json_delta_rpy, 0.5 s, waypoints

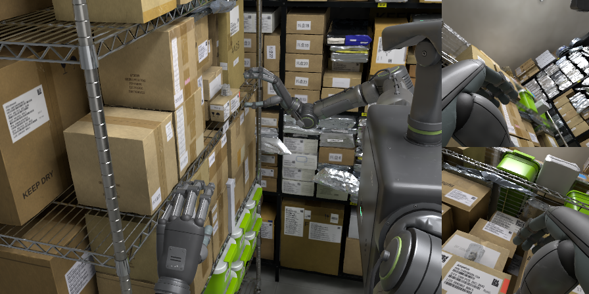R 489 -716 1265, 98 21 0, 0 0 100, 90, tips 18 1 148, 25 109 150, 4 110 149, -15 110 144, -33 112 128. L 456 67 1286, -7 -100 -1, 3 0 -100, 86, tips 18 -3 148, 24 -107 150, 5 -107 149, -14 -108 145, -33 -108 129. Camera 253 832 1821, 19 -87 -44, -98 -20 -3

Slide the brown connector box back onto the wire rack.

{"right": {"position": {"x": -34.5, "y": -7.2, "z": -7.3}, "rotation": {"roll": 0.0, "pitch": 0.0, "yaw": 0.1}, "thumb": {"thumb_x": 0.6, "thumb_y": 0.3, "thumb_z": 0.0}, "index": {"index_x": 0.0, "index_y": 0.2, "index_z": 0.0}, "middle": {"middle_x": 0.0, "middle_y": 0.2, "middle_z": 0.0}, "ring": {"ring_x": 0.0, "ring_y": 0.2, "ring_z": 0.0}, "little": {"little_x": 0.1, "little_y": 0.1, "little_z": 0.0}}, "left": {"position": {"x": -0.5, "y": 0.2, "z": 0.2}, "grip": 0.76, "thumb": {"thumb_x": 0.1, "thumb_y": -0.1, "thumb_z": 0.0}, "index": {"index_x": 0.0, "index_y": -0.2, "index_z": 0.0}, "middle": {"middle_x": 0.0, "middle_y": -0.2, "middle_z": 0.0}, "ring": {"ring_x": 0.0, "ring_y": -0.2, "ring_z": 0.0}, "little": {"little_x": -0.2, "little_y": -1.6, "little_z": -0.2}}}
